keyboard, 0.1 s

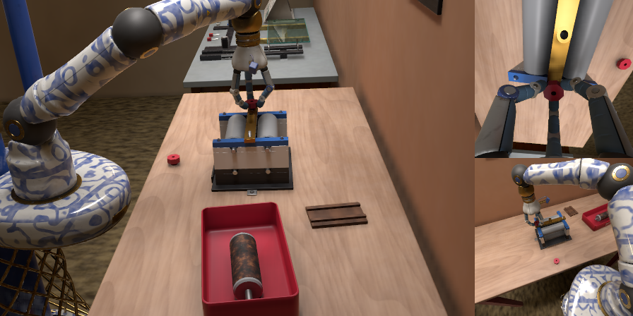R 8 476 1279, 1 100 0, -91 1 42, 26, tips 0 -21 146, 19 9 146, -18 10 146. Base. Camera 627, -3 44 90, 100 6 0

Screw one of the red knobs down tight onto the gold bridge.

> d1 e12 x15
